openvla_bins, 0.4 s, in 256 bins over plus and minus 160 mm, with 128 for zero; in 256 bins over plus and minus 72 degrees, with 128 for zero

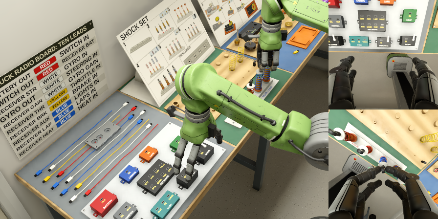R 351 -150 1249, 9 72 69, 0 -69 73, 8, tips 19 -11 146, 18 12 146, -18 11 147, -18 -11 147. L 92 121 965, 8 72 69, 61 -58 54, 126, tips 18 74 147, 18 -74 147, -18 -74 147, -18 74 147. Base. Camera 910, -8 -72 -69

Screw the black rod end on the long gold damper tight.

127 131 125 131 151 150 10 128 130 128 128 126 128 128 127 127 128 129 127 128 128 128 128 128 128 255 128 128 128 128 128 128 128 128 128 128 128 128 128 128 128
